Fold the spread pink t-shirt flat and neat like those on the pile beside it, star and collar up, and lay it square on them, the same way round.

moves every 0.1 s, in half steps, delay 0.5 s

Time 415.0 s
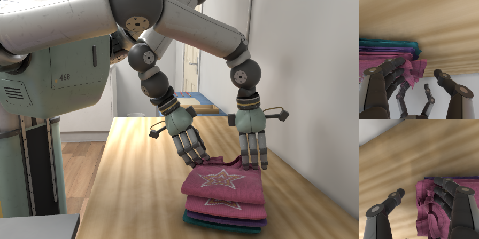C515 R555575432518598503482506402063t500459645i523539647m500540647r477539647e480483392 L519576439555583494518494598063t500541645i523460647m500460646r477460646e511460477

R497500515501500503500 L503500514
R497500515 L503500514502500501500
R497500515502500501500 L505500515503500502500
R499500513502500501500 L505500515
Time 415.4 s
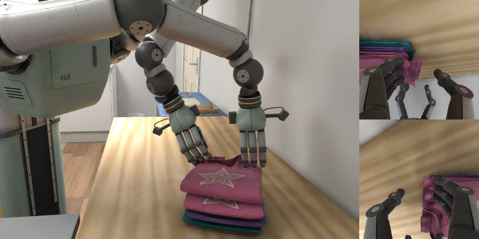C515 R555576437514599505481507402063t500459645i523539647m500540647r477539647e481484397 L521576443552585496518493598063t500541645i523460647m500460646r477460646e512459482

R497500515503498502500 L503500514502500501500
R497498515 L503498514502500501500
R499498509 L501498510502500501500
Lm500500499
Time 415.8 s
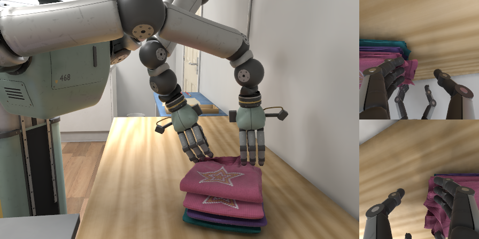C515 R556576440513599505481508402063t500459645i523539647m500540647r477540647e481485401 L522576446551586498518492598063t500541645i523460647m500460647r477460646e513459486

R496498500
hold
Lm500499500
hold
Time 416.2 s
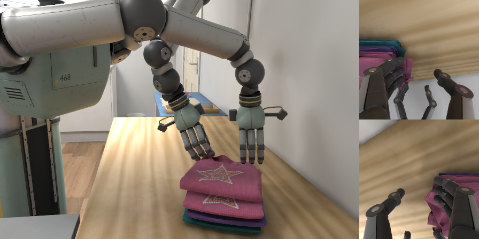C515 R556576443512599507482509402063t500459645i523539647m500540647r477540647e481487404 L523576449550586498518491598062t500541645i523460647m500461647r477460646e514459489

R497496501 L497496501
R497488501503502499500 L497488501499500497500
R498482503504502500500 L496482502497500493500
R498480503504500500500 L494480501498500492500
